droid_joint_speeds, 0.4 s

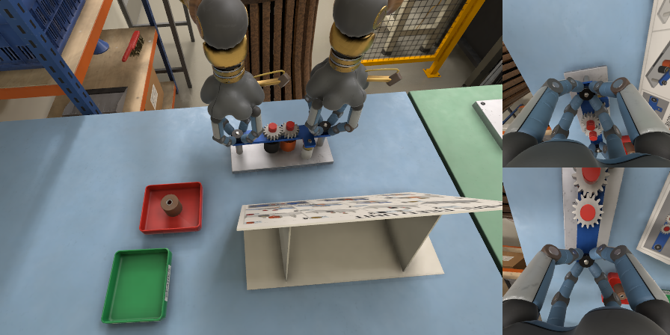R joints 91 11 -98 102 12 -100 57, 533 -262 99, 0 1 -100, 67 -74 -1, 24, tips 0 -22 178, 22 0 178, -1 22 178, -21 0 179. L joints 22 32 -82 85 31 -91 -94, 561 -43 100, 0 1 -100, 89 46 1, 23, tips 0 21 179, 21 0 179, 1 -22 179, -23 -1 178. Torso joints 662. Base. Camera 962 -308 630, -52 9 -85, 22 97 -3

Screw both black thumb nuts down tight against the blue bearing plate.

[0.38, -0.29, -0.11, 0.00, -0.29, -0.04, 1.53, 0.88, 0.000, -0.036, 0.018, 0.052, 0.000, 0.027, 0.000, 0.050, 0.027, -0.054, 0.001, 0.030, 0.03, 0.35, -0.43, 0.01, 0.37, 0.23, -1.60, 0.88, 0.000, 0.036, 0.017, 0.050, 0.000, 0.028, 0.006, -0.052, 0.028, -0.047, 0.000, 0.025, 0.000, 0.000, 0.000, 0.000]
